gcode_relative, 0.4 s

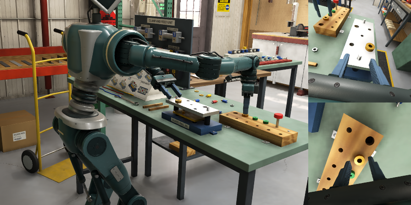R 517 -439 70, 0 -2 -100, 77 64 -2, 42. L 320 -186 102, -1 -88 -48, -100 1 0, 50. Base. Camera -657 -1355 506, 57 77 -28, 81 -59 3

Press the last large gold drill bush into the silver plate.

T1 G91 G1 X0.3 Y-0.6 Z-13.6 A-0.1 B0.0 C0.5 S41.8
